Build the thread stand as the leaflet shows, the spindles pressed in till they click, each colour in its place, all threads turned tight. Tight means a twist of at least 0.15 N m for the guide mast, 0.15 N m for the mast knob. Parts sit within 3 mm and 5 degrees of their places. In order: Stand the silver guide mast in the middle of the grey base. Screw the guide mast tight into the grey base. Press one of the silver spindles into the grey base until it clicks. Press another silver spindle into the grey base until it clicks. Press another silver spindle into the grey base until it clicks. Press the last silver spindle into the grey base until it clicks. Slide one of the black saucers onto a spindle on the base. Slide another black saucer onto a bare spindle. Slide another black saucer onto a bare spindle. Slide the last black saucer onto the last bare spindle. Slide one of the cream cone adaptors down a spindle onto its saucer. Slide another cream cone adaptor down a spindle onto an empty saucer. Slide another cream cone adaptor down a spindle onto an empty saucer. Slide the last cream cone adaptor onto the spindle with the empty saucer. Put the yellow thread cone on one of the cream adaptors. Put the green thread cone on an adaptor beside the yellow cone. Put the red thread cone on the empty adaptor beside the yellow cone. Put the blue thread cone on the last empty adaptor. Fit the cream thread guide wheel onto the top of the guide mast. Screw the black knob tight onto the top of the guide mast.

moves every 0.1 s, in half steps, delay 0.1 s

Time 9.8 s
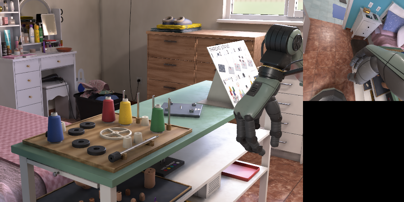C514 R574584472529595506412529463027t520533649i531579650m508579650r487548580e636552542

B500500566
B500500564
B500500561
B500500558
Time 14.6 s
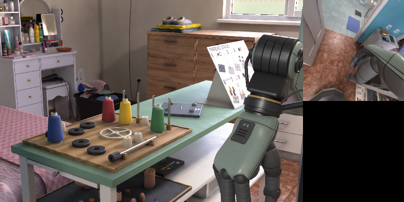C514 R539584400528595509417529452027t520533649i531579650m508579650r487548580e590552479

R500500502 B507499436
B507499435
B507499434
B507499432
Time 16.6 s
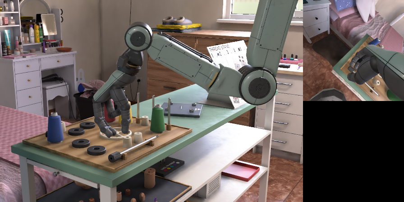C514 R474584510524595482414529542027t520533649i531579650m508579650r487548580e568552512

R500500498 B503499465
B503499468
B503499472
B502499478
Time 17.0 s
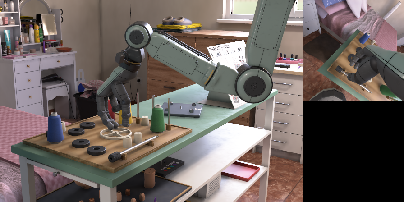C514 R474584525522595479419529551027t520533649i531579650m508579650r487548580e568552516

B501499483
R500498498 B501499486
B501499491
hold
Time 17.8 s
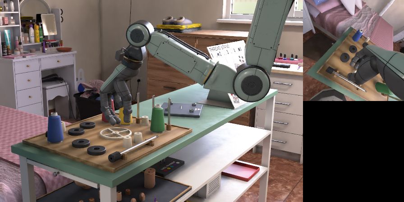C514 R475584531520595478422529555027t520533649i531579650m508579650r487548580e569553517

R522544494
R514548490
R510548490
R510546490
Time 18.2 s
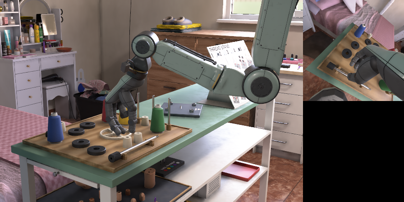C514 R479594530521595478422530555027t520533649i531579650m508579650r487548580e576553516

R510540492
R508534492
R508526494
R506518496
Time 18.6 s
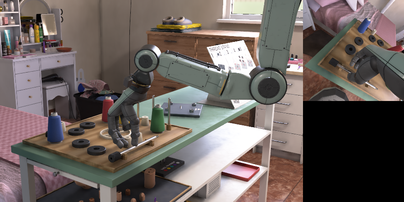C514 R481603528521595478422530555027t520533649i531579650m508579650r487548580e579554515

R502510496
hold
hold
hold
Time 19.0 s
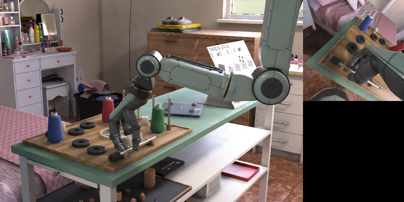C514 R481605527521595478422529555027t520533649i531579650m508579650r487548580e580554515

R500500502t500505500i500497500m500496500
R500502502t500506500i500496500m500495500
Rt500506500i500496500m500495500
Rt500505500i500496500m500495500
Rt500505500i500496500m500495500
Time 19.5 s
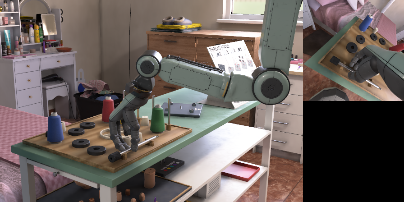C514 R481605527521595478422529555014t520540649i531573650m508572650r487548580e580554515

Rt499500500i500495500m500495500
Ri500495500m500495500
Ri500495500m500494499
Ri500495500m500500499
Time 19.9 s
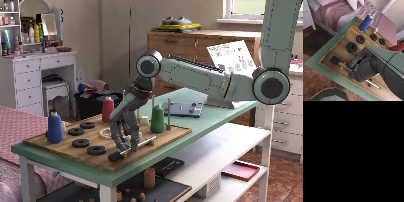C514 R481605527520595478422529555010t519539649i531568650m508568650r487548580e580554515

Ri500497500
Rt501508498i499498499m500497499r500501499
Rt501514496i499496498m500493498r500500497
Rt502518495i498493497m500491497r500500496
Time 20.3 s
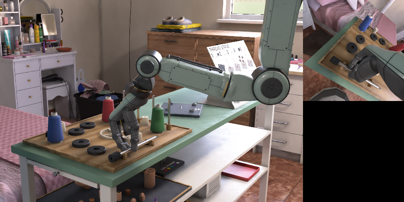C514 R481605527521595478422529555007t520541649i531567650m508567650r487548578e580554515

hold
Rt501516495r500500496
hold
R500498500t501515495r500500497
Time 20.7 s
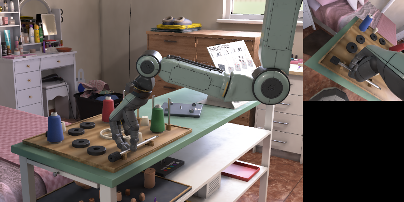C514 R481605527521595478422529555006t520542649i530567650m509567650r487548573e580554515

R500480500r500501497
R500460502
R504446514506498502500m499491496r500501497
R512440528514498502500
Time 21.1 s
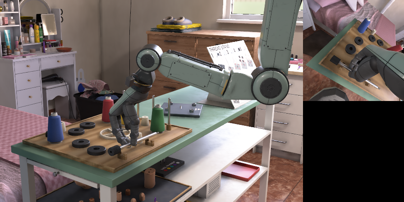C514 R482597529520596480421528555006t520542649i530567650m509567650r487549570e580554515

R521438546520500502500r500501498
R529440562526500500500
R535444572532500500500r500502499
R537448576534502498500
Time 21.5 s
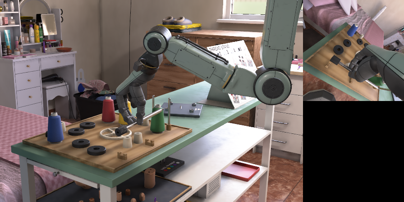C514 R489582545519598502421513560006t520542649i530567650m509567650r487551568e583554515

R539450577536502498500
R539452579536500496500
R541454581536500496500
R541456581538502495500
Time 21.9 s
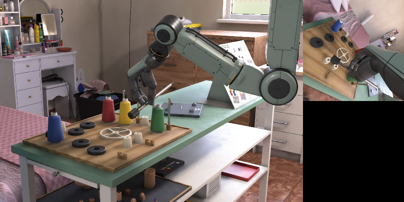C514 R496573561520595525421501562006t520542649i530567650m509567650r487552568e587554514

R543456579538502493500
R543456579538500491500
R541458579538500491500
R541462577538502491500
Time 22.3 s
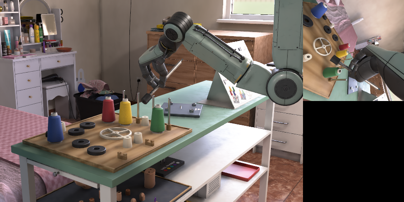C514 R507561582526582552422486561006t520542649i530567650m509567650r487552568e592553512

R539466577538502489500
R539472579536500488500
R537484582536500484500
R533498582536500482500
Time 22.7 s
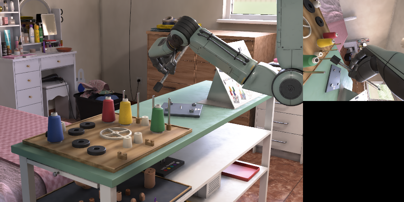C514 R515556599532565569421479557006t520542649i530567650m509567650r487552568e595553510

R529510582534500482500i499493497m499491495
R529520584532500480500
R529526584530498476500
R527532586530496476500
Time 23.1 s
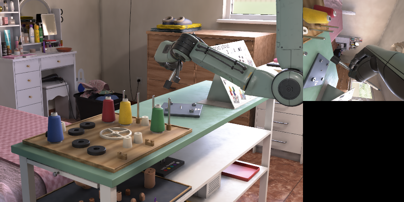C514 R523559620542538582417480552006t520541649i531567650m509566649r487552568e594553508

R527536588528494476500
R525540590526492474500
R521542590522494474500
R515546588516494474500
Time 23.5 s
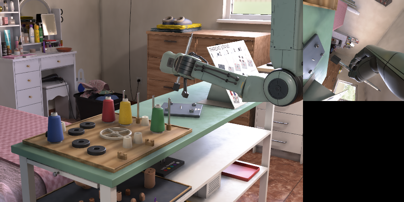C514 R528565638544517588412486546006t520541649i531567650m509566649r487552568e588554510

R509548578510494478500
R507550566504494482500
R505550548500496486500
R502550532498498490500
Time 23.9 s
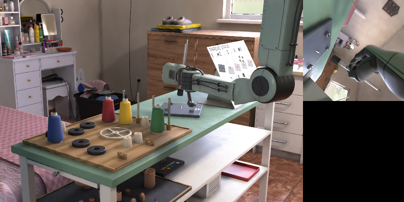C514 R530575653543506590410497543006t520541649i531567650m509566649r487552568e581554519

R498546516
R500540504
R500522500498498500500
R500506500
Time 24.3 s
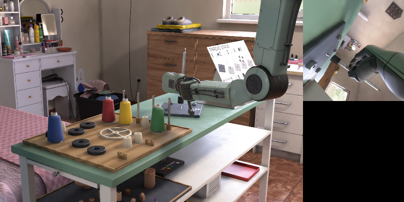C514 R529583655542506591409500542006t520541649i531567650m509566649r487552568e580553522

hold
hold
R498502498498500498500
R496504498498500494500
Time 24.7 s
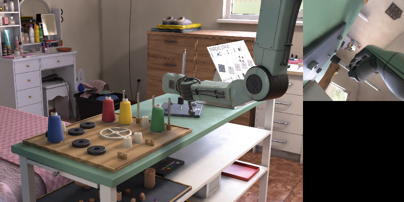C514 R529583655542506591409501542006t520541649i531567650m509566649r487552568e580553522

R496504498498500494500
R498504498498500494500
R498506498
R500508498
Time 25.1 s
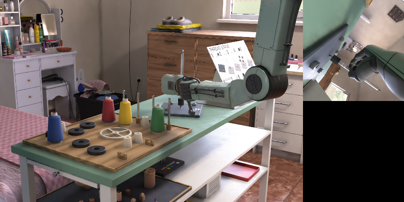C514 R529584655542506591409505542006t520541649i531567650m509566649r487552568e579553522

R500508500
R500508500
hold
hold
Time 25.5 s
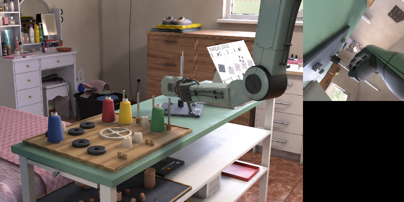C514 R529586655542506591409505542006t520541649i531567650m509566649r487552568e579553522

Rt500515496i499494498m499491496
hold
hold
R500504500
R500506500
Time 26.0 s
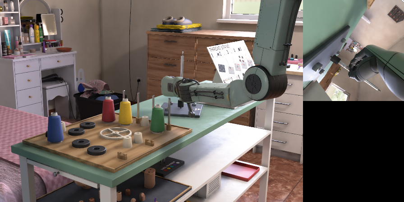C514 R529586654542506591409505542006t520541649i531568650m509566650r487552568e579553522

hold
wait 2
R502500502t500507498i500497499m499495498
R502502502t500501500i500500501m500499500
Rt500499500i500501500m500501500
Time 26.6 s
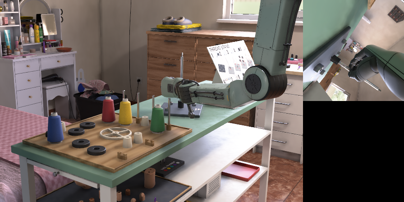C514 R529587654542506591409505542007t520541649i531568650m508567650r487552568e579553522

hold
Rt500499499i500501499m500501499
Rt500499500i500502500m500501500
Rt500495500i500506500m500506500r500500501
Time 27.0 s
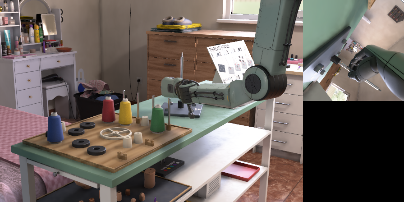C514 R529587655542506591409505542011t520539649i531569650m509568649r487552568e579553522

Rt500493500i500509500m500512500r500498505
Ri500508500r500499506
R498500498t500498499m500506500r500499506
R494496486r500499506
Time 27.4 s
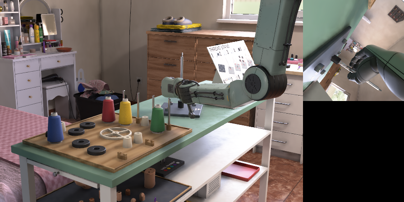C514 R529587654542506591409505542028t520532649i531579650m509580649r487550574e579553522

R488490474r500498505
R486488470r500499504
R488488474
R494494486
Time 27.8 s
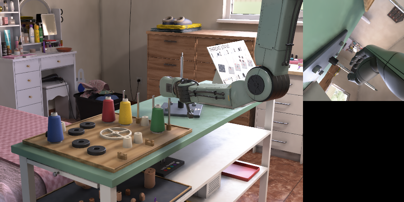C514 R526585649542506591409505542027t520533648i531579650m509580649r487549579e581554519

hold
hold
hold
hold
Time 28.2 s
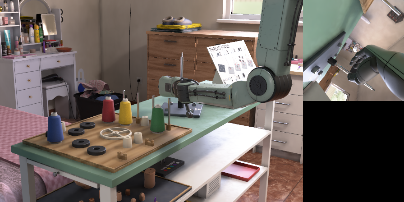C514 R526584648542506591409505542027t520533648i531579650m509580649r487549579e581554519

Rt499495502i499507502m499495498
Rt499481503i497522503m498481484
Rt499467502i495535501m498475464
Rt500463498i492536497m500480451
Rt501472496i493524495m501491463
